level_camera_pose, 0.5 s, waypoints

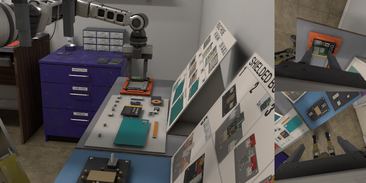R -166 109 617, 0 100 0, -45 0 -89, 110. L 13 364 1220, 1 100 -1, 99 -1 -11, 48. Base. Camera 394, 1 33 94, 100 -3 0
R458527404500600500455500411110 L503591555501600499599499489048 B500500500

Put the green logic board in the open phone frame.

L503592555500600499599500488038
